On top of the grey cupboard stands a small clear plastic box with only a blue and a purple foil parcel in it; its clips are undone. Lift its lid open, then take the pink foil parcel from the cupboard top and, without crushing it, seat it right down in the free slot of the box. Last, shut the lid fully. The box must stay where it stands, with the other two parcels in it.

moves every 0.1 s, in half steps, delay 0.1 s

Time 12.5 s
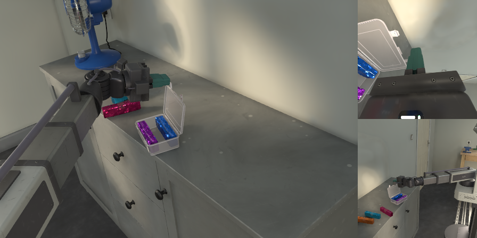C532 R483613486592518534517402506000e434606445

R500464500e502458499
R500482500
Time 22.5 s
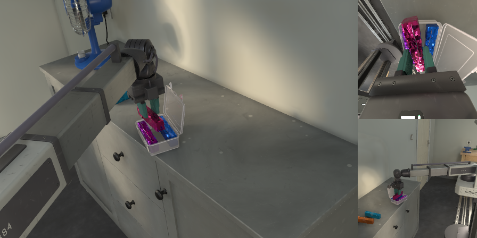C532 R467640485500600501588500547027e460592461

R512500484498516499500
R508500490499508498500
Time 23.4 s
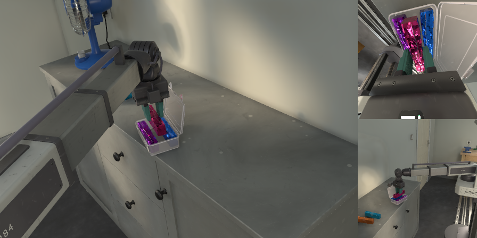C532 R470641481500600500594500535027e462592458

R500542500e499540498
R500546500e499546498
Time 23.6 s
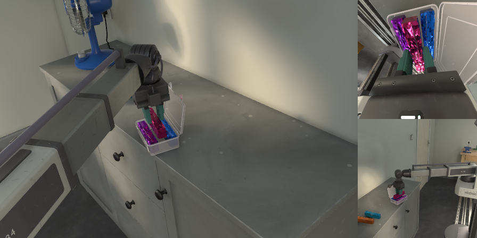C532 R470645481500600500594500535027e462596458

R500540500e499540498
R500524500e499526498
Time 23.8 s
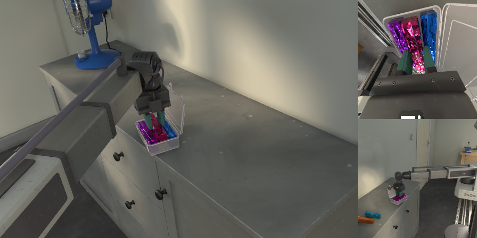C532 R470650481500600500594500535027e462601458

R500508500
hold
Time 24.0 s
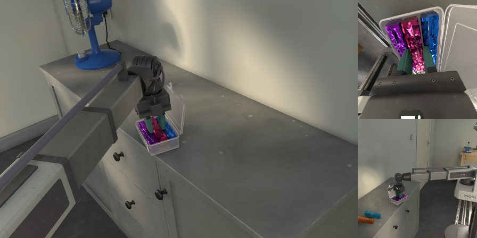C532 R470651481500600500594500535027e462602458

hold
hold
R500500500500500500507
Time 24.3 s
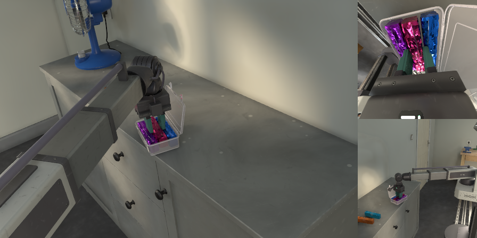C532 R470651481500600500594500535027e462602458

hold
hold
hold
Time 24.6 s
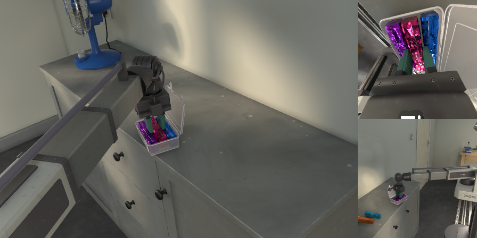C532 R470651481500600500594500535028e462602458

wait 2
R500498500
R500494500
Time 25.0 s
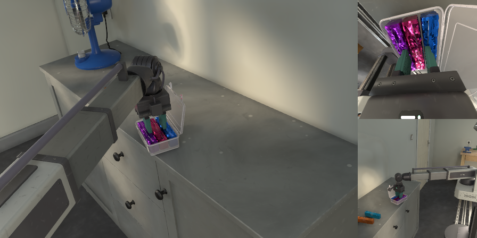C532 R470651481500600500594500535034e462602458

R500490500
hold
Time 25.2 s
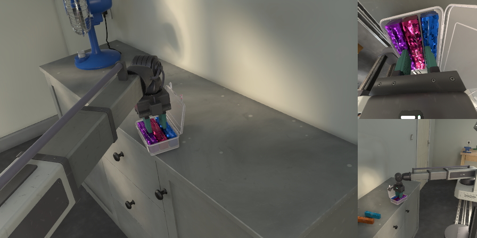C532 R470650481500600500594500535034e462602458

hold
hold
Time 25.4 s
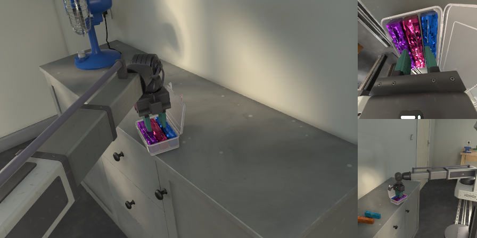C532 R470649481500600500594500535034e462601458

hold
R500500500504500491466
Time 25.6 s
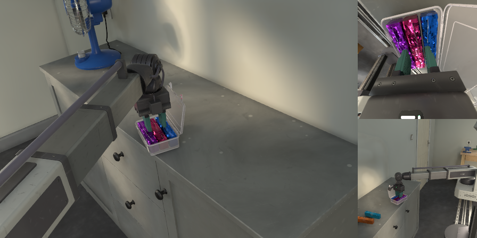C532 R470649481500600500594500535034e462601458

R498498501507500481500
R498494499512500474500
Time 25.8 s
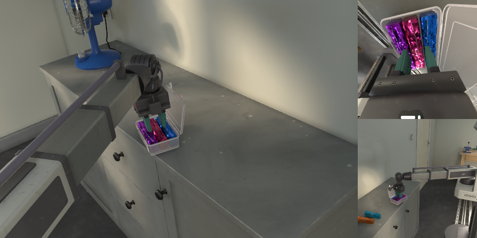C532 R470649481504600502594495535034e461601457

R499490498512500468500
R500486500513500463500
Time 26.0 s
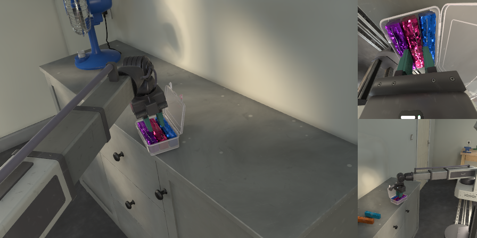C532 R470649481514599506593485535022e457601455

R500484500513500463500
R502480501513500465500
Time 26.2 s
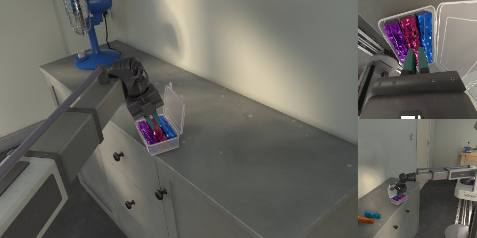C532 R470647481528596510589470534004e451600453

R504474501515500465500
R505468503515500465500
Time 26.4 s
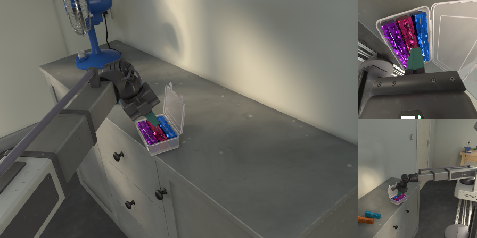C532 R470645482540591515585458532000e446601450

R507464502513500465500
R509462504513500463500
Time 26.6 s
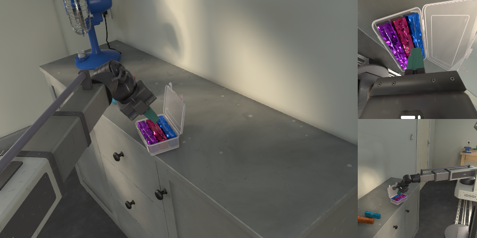C532 R470642482551584520579445529000e442601448

R514458505513500463500
R519456507513500463500
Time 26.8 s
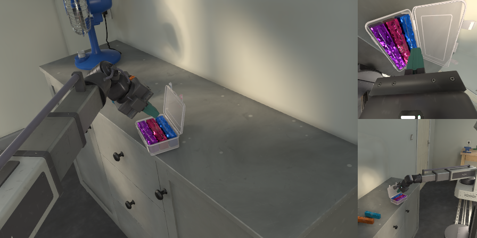C532 R472636482564573524568432526000e437601446

R523450508513500465500
R528448511513500465500
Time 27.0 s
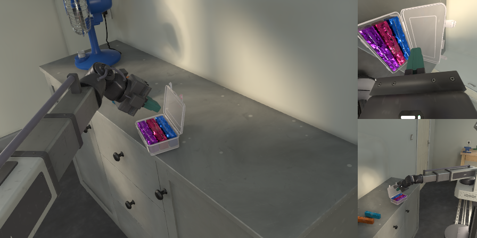C532 R474631483573563528559422522000e435601445

R535446513513502465500
R550450517512502468500
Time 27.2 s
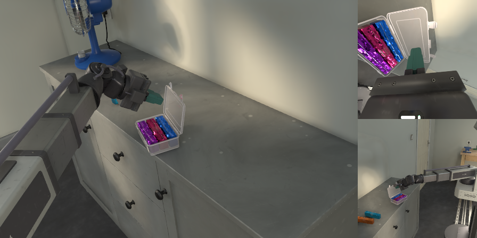C532 R477627484578555530551416519000e435600445

R567456523511500472500
R573476525506500484500
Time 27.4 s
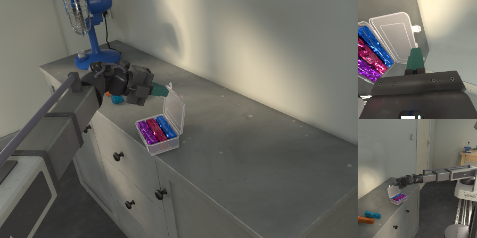C532 R482622486584544531542410515000e436600446

R569496525501500498500
R555512518498500507500
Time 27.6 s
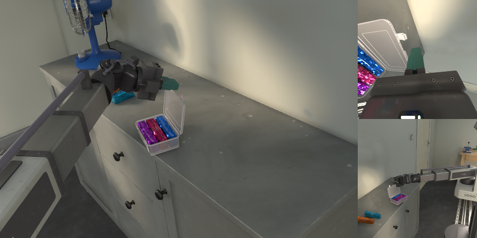C532 R490620489586541532538409514000e441600448

R534522511495500512500
R507526504494500514500
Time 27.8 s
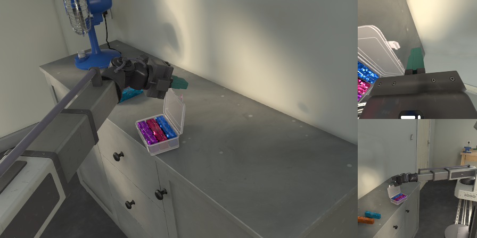C532 R495622491584544532541410515000e447600451

R489524497494500514500
R475514490496500509500
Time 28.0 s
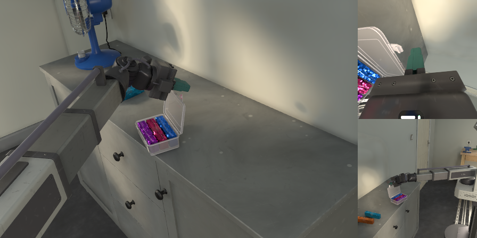C532 R495625491582549531546413517000e449601452

R465504487
R458496484502500499500
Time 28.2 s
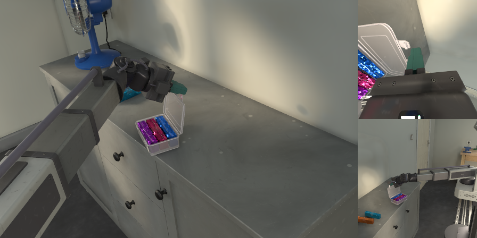C532 R492626490580551530548414518000e448601451

R453494482501500498500
R447498479
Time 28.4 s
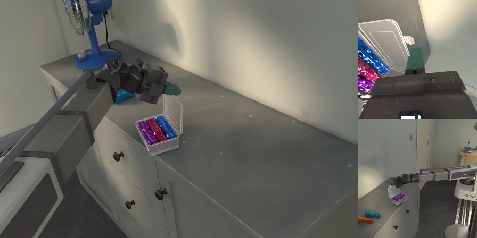C532 R488625488581550531547414517000e444601449

R440504477499500502500
R433516475496500509500
